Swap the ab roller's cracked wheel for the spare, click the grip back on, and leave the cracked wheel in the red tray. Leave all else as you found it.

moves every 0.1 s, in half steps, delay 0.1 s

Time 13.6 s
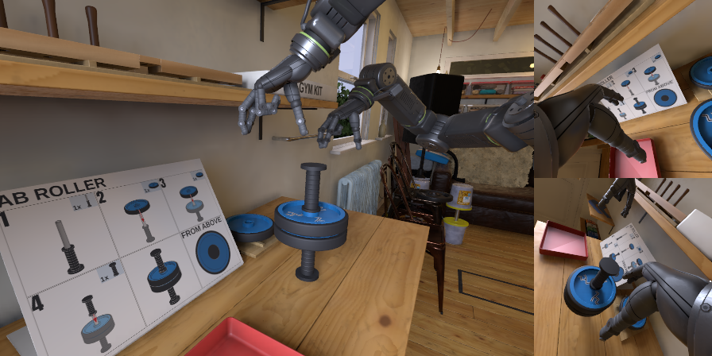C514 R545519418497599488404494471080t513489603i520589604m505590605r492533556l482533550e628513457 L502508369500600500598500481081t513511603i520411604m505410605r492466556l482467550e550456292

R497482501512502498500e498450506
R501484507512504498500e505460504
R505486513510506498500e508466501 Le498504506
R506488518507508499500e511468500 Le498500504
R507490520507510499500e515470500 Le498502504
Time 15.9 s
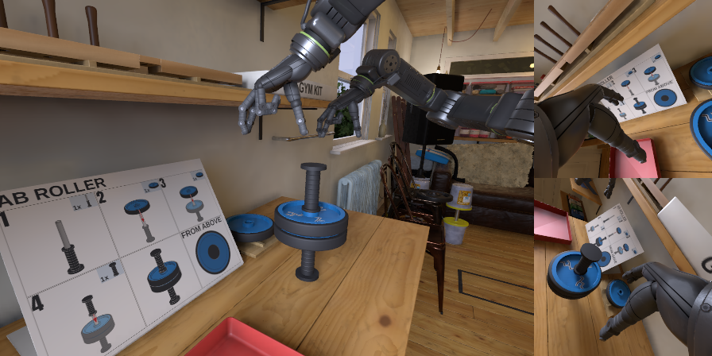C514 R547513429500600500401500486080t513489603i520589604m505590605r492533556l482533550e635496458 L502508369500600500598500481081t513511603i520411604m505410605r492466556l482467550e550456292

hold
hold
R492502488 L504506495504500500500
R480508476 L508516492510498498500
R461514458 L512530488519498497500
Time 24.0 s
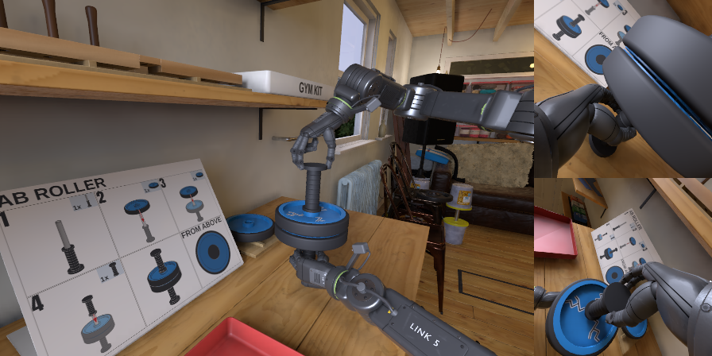C514 R526529401500600500401500486049t513508605i521570605m504570605r492533553l483533547e606492453 L526583400509509599599493492025t513480604i520443606m507442605r492466548l482466544e581571290

R502460496r500500498l500500498
R503450497
R502444496r500500498l500501498
R499434497e494472493
R501432498e493468491
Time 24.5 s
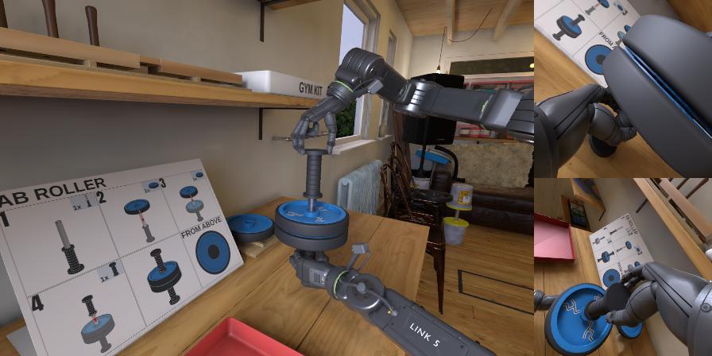C514 R526519401500600500401500486049t514509605i521569606m504571605r492533550l482533544e605489453 L526583400508509599599493492025t514480604i519444606m507442605r492466548l482466544e581571290

R501442498t503544484r500501498l500501499e497470492
R501458498e498480495
R502478496e501488498
R502490496
hold
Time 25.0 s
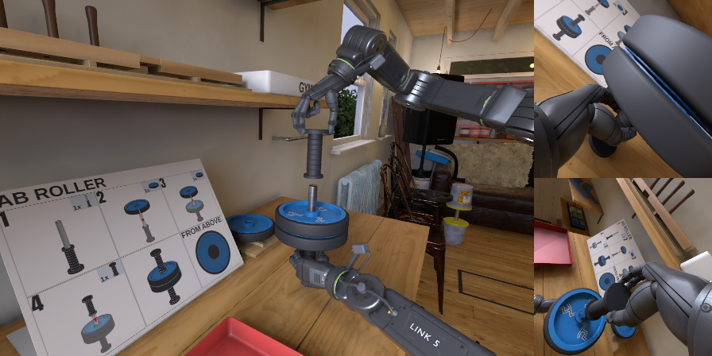C514 R526509401500600500401500486049t514509605i521569606m504571605r492534548l482534543e605484452 L526583400509509599599493492025t514480604i519443606m507442605r492466548l482466544e581571290

Rt502544484m501477493r500501499l500501499
hold
Lt502468487m498516493r500499499l500499499
hold
R505498504r499501500
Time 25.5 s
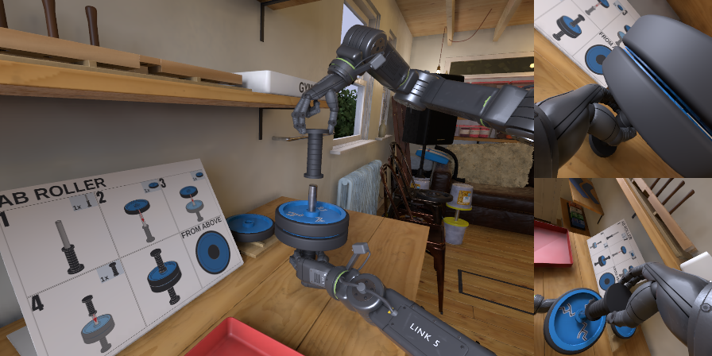C514 R526509400500600500401500486049t512508604i521569606m505571605r492535547l482535542e605483451 L526583400509509599599493492025t513480604i519443606m506442605r492465547l482465543e581571290

R511498515500498500500
R522500535500496500500
R533502557502494501500
R544508577502492501500
R550514592502490501500
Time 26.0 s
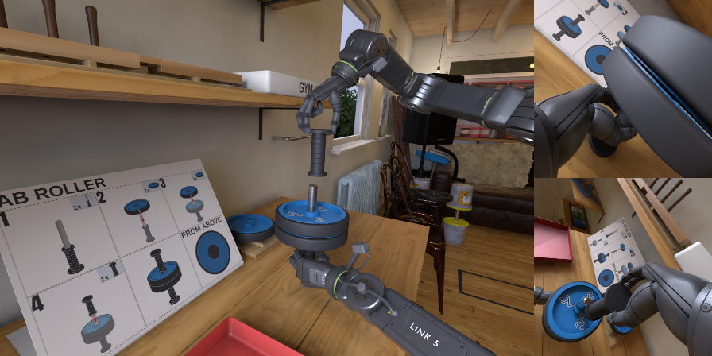C514 R530510408499600501401500483049t512508604i521569606m505571605r491536547l482535542e610486454 L526583400509509599599493492025t513480604i519444606m506442605r492465547l482465543e581571290

R556526599502488501500t505545484
R556538599502486501500
R554554594503484499500
R548570587504486500500
R541586573503490499500
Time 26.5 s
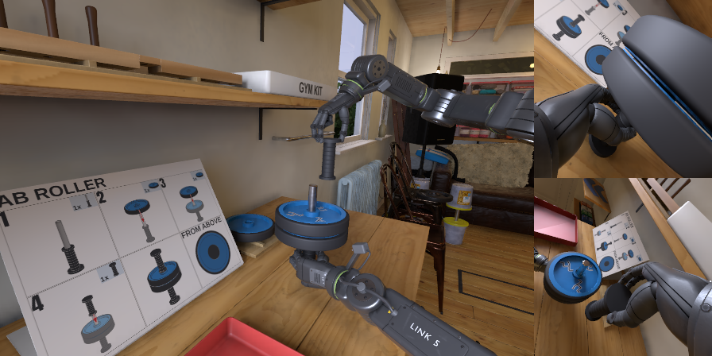C514 R542518430498600502404499473049t512508604i521569606m505571605r491536547l482535542e630495458 L526583400509509599599493492025t513480604i519443606m506442605r492465547l482465543e581571290

R534600560502494501500
R526608546t506545484i496476494
R519616532
R514620519
R508622508 Lt501469487i499518494r499499500
